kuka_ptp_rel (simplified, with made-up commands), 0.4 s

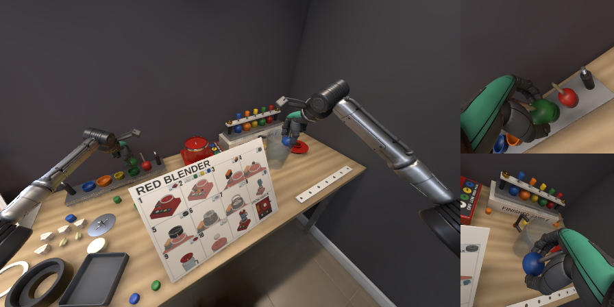R joints 59 43 -41 99 44 -86 36, 577 -214 260, 0 1 -100, 100 -1 0, 38, tips 15 19 124, 25 73 125, 5 72 125, -10 43 56, -22 42 51. L joints 50 45 -36 63 35 -62 36, 630 458 107, 0 -2 -100, -88 -48 1, 43, tips 15 -15 125, 24 -73 125, 6 -73 126, -10 -43 56, -22 -41 51. Torso joints 327. Base. Head 0 36. Camera 109 0 575, 78 0 -63, 0 -100 0

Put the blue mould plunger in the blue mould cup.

R: PTP_REL {A1 -0.01, A2 0.01, A3 0.00, A4 0.07, A5 -0.01, A6 -0.03, A7 0.04}
R: GRIP(23.6)
L: PTP_REL {A1 2.18, A2 -3.01, A3 -0.11, A4 -8.25, A5 -0.83, A6 3.63, A7 -1.44}
L: GRIP(28.0)
